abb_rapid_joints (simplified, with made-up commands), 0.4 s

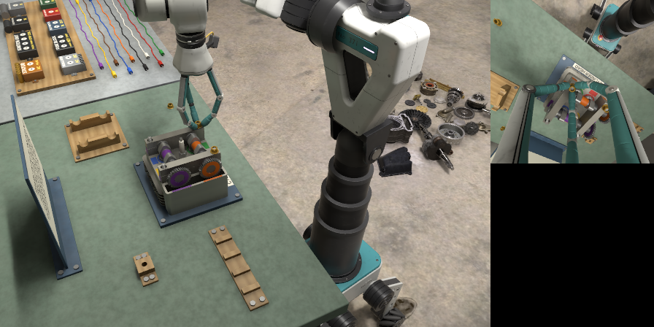R joints 113 60 -97 126 -76 93 161, 363 -189 132, 0 0 -100, 9 100 0, 12, tips 0 -12 199, 10 6 200, -12 6 200. Torso joints 323. Camera 760 571 777, -42 -60 -68, -82 57 0
MoveAbsJ [113.1,60.4,-97.0,126.0,-76.3,92.6,160.5], v10, fine, tool0;
g_MoveTo 12.3;
Set_thumb [0.0,-12.1,199.0];
Set_index [10.5,6.1,199.8];
Set_middle [-11.8,6.3,199.9];
Set_torso [322.8];

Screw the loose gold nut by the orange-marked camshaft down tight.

MoveAbsJ [110.0,60.4,-93.2,126.1,-77.1,94.4,103.8], v40, fine, tool0;
g_MoveTo 19.7;
Set_thumb [0.0,-16.6,198.9];
Set_index [13.9,7.2,199.7];
Set_middle [-14.1,8.5,199.5];
